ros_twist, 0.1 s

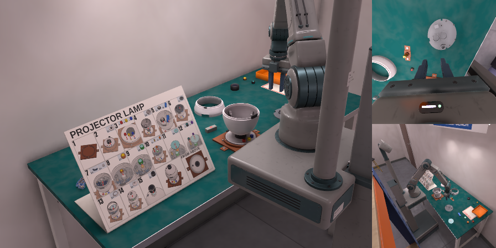R 372 -341 133, -1 1 -100, -99 -16 0, 33. Base. Camera -414 937 790, 63 -61 -48, -72 -69 -5

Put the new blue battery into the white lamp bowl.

twist: {linear: {x: 0.002, y: -0.266, z: -0.079}, angular: {x: -0.02, y: 0.01, z: -0.54}}
gripper: {position: 0.033}
cmd_vel: {linear: {x: 0.000, y: 0.000}, angular: {z: 0.00}}
